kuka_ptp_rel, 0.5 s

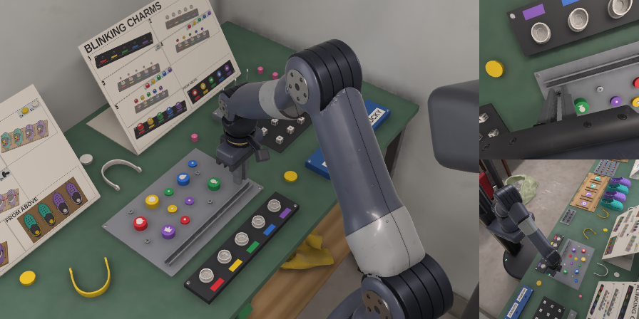R joints 20 50 78 0 53 -20, 533 -177 849, -1 0 -100, 1 100 0, 10. Torso joints 490. Base. Camera -52 570 1874, 43 -55 -71, -79 -62 0

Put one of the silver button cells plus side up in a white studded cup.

PTP_REL {A1 3.89, A2 -8.23, A3 17.13, A4 -0.12, A5 -8.93, A6 -3.76}
GRIP(7.9)
